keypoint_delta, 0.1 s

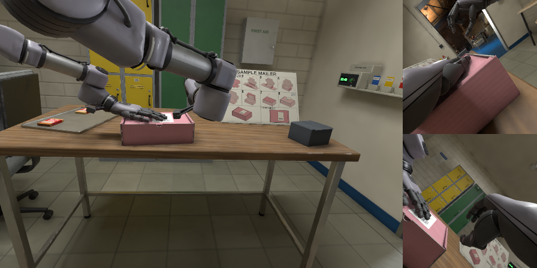R -20 130 685, -2 60 80, -29 -77 57, 40, tips 15 20 124, 23 75 125, 5 74 125, -11 40 66, -27 38 60. L -213 274 750, 39 92 3, -92 39 -4, 31, tips 55 -104 75, 30 -144 95, 5 -155 100, -20 -146 96, -44 -122 85. Base. Camera 1097, 2 33 94, 100 -6 0

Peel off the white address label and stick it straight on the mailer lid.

R500500499501504498499497503t500498500i500501500m500501500r500500500l500500500 L501504501507495497479510496t500500500i499504504m500507507r501505505l500501501 B500500500
